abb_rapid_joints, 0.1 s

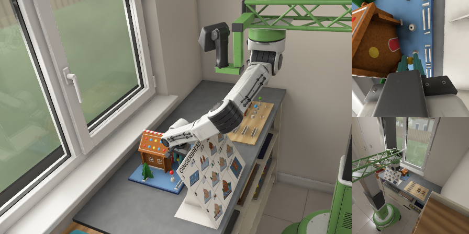R joints -88 84 126 101 -83 -40 75, 677 207 85, 25 -18 -95, -97 -4 -25, 18. Torso joints 599. Base. Camera 38 1234 1052, 45 -73 -52, -88 -46 -11
MoveAbsJ [-88.3,83.9,125.6,101.3,-83.0,-39.8,75.1], vmax, fine, tool0;
g_MoveTo 17.9;
Set_torso [599.2];
Set_base [0.0,0.0,0.0];

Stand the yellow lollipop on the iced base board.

MoveAbsJ [-88.3,83.6,125.7,101.0,-82.8,-39.8,75.2], vmax, fine, tool0;
g_MoveTo 0.4;
Set_base [0.1,0.0,0.0];
